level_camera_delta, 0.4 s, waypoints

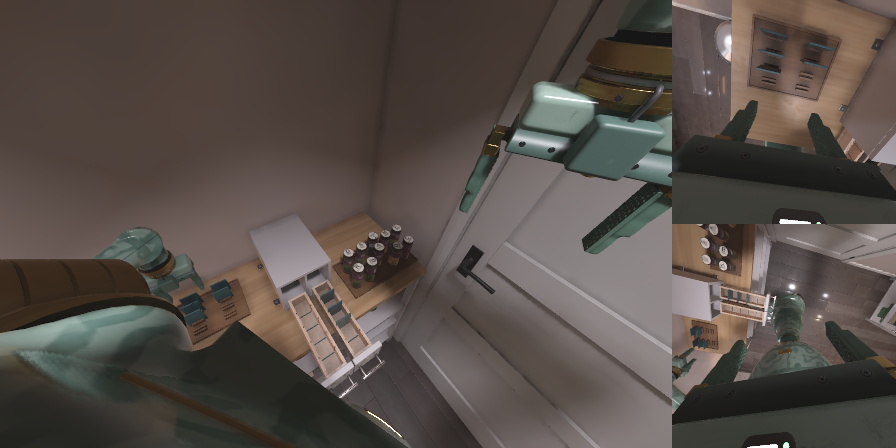R 210 169 180, 0 100 0, 85 0 -52, 110. L -428 584 316, 0 100 1, 85 0 53, 71. Base. Head 32 45. Camera 1661, 0 70 71, 100 0 0

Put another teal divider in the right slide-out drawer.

R500500500 L450571501500500501500 B500500500
